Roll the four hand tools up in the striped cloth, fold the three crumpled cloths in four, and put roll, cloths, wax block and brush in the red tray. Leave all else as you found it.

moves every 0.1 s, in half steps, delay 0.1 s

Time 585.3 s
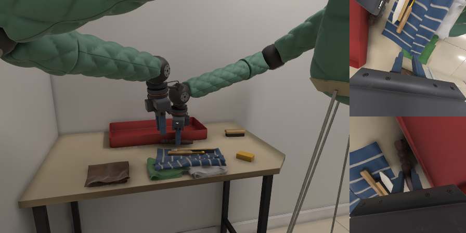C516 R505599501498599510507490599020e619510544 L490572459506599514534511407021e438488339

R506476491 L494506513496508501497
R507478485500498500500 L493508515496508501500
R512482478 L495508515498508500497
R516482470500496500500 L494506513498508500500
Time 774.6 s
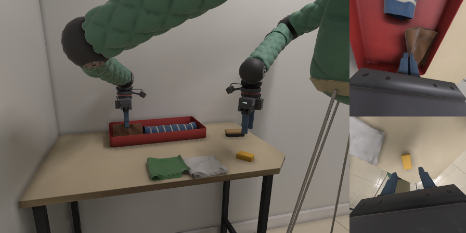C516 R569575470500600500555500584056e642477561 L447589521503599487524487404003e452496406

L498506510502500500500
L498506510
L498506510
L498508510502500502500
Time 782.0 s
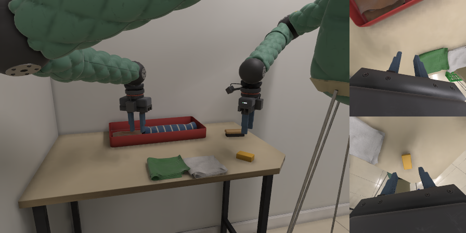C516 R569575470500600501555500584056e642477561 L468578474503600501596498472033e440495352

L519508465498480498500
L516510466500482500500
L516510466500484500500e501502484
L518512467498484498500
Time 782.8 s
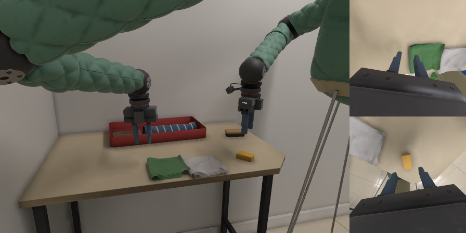C516 R569575470500600501555499584056e642477561 L474584459505600501600495499033e441496339

L516512466498484498500
L516512466500482498500
L518512467500482498500
L516512468498484500500
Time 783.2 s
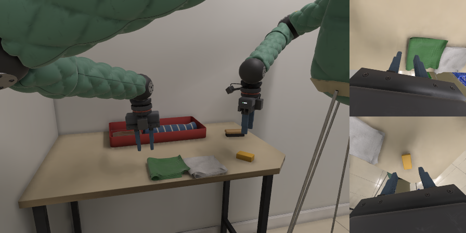C516 R569575470500600501555499584056e642477561 L478587451506600501599494512033e442497333

L513508474498488500500
L512504480500492500500
L508500491500496500500
L504498499500498500500
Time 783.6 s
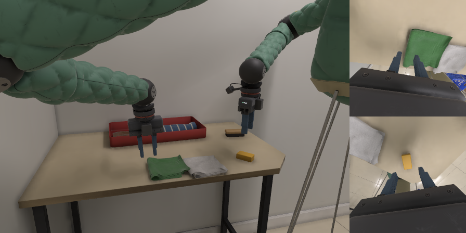C516 R569575469500600501555499584056e642477561 L480589446506600501598494520033e443498329

L502498500
hold
L502498498
L504506499501500496500
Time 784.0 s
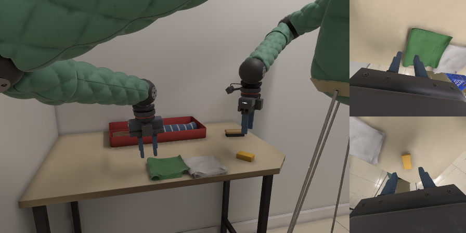C516 R569575470500600501555499584056e642477561 L480589446506600501598494521033e443498329

L504514499501500494500
L504516499501500494500
L506518499501500492500
L504518501501500492500
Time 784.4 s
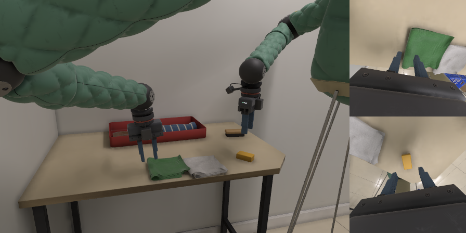C516 R569575469500600501555499584056e642477561 L480593446512599502597488521033e443499329

L504516501501500494500e500506510
L504516501
L504516501
L502516498
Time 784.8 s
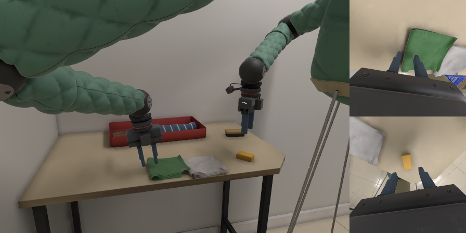C516 R569575470500600501555499584056e642477561 L480598446514599503597485521033e444501329

L502516498
L502512500
L504506501
L504504499
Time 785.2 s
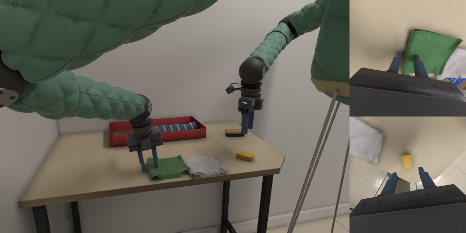C516 R569575469500600501555499584056e642477561 L480601446514599503597485521033e444502330

L502502498500500500495
L504500501
L506498501500500500490
hold
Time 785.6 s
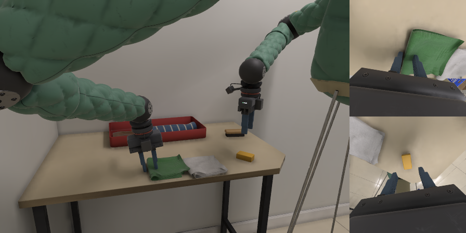C516 R569575469500600501555499584056e642477561 L481602446515599503597485521023e444503330

L506496499500500500495
hold
L506498501500500500495
L506498501
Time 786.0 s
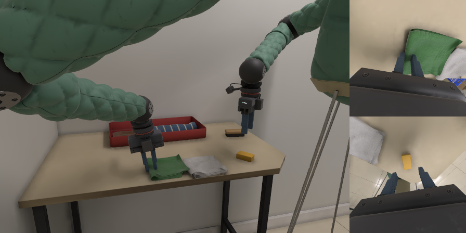C516 R569575469500600501555499584056e642477561 L482602447515599503597485521013e445503330

L508496501500500500493
L508496501500500500493
L508496501500500500495
L506496499500500500495
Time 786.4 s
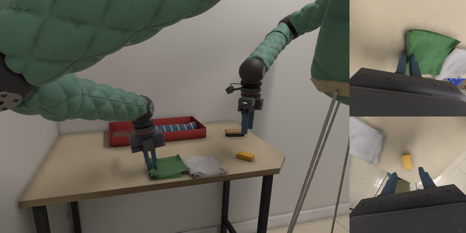C516 R569575470500600501555499584056e642477561 L483602447515599503597485521010e445503331

L504496499502500500495
hold
L502496500
L500492500
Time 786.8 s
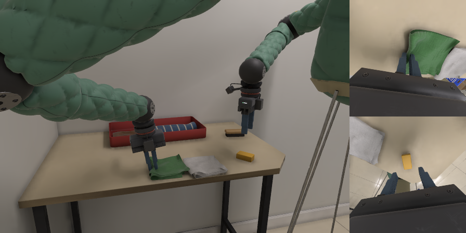C516 R569575469500600501555499584056e642477561 L483601447515599504597485520009e445503330

L498490500
L494488499
L492484499
L491482496
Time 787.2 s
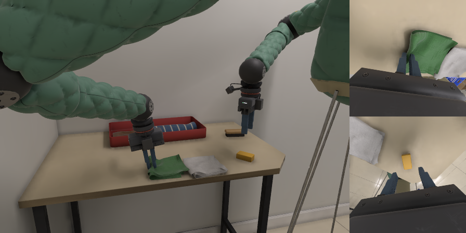C516 R569575470500600501555499584056e642477561 L481599447515599504597485520009e444502329

L491484496
L492484499
L492484499
L492484499
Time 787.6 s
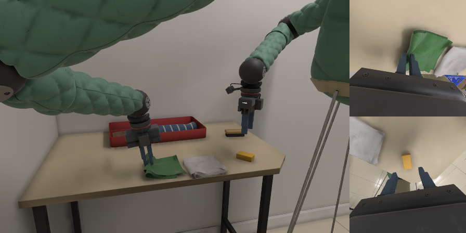C516 R569575469500600501555499584056e642477561 L479596446515599504597485520009e444500328

L492484497
L492486497
L494490499
L498494500
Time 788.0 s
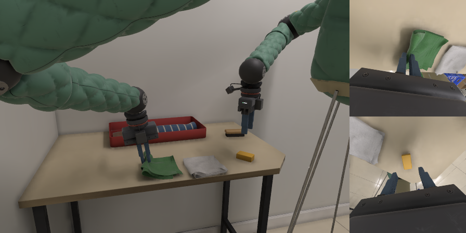C516 R569575469500600501555499584056e642477561 L477594446515599504597484520009e443498327

hold
L502496500
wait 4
L504496501
hold
hold
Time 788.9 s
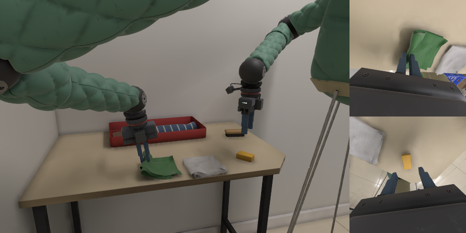C516 R569575469500600501555499584056e642477561 L477594446515599504597485520009e443498327

hold
L498494500500502500500
L492492501500506500500
L483488503500510500500
L479486502500512500500
